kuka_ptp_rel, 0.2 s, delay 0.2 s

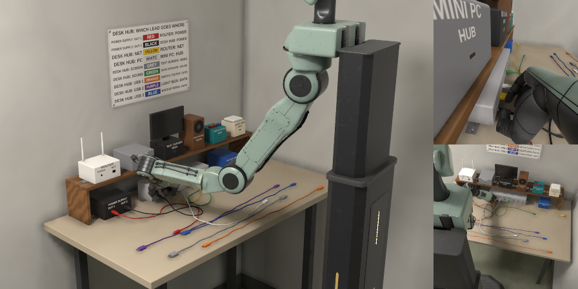R joints -12 28 65 -48 -88 127, 728 -41 816, 48 -17 -86, -26 -96 4, 5, tips 22 39 129, 24 74 131, 8 53 88, -13 48 80. Torso joints 644. Base. Camera -764 1601 1760, 56 -76 -32, -81 -59 0

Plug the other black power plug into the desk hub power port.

PTP_REL {A1 0.00, A2 -0.15, A3 0.53, A4 0.01, A5 -0.24, A6 -0.27}
GRIP(4.9)
SET_thumb({thumb_x -1.5, thumb_y 1.6, thumb_z -0.1})
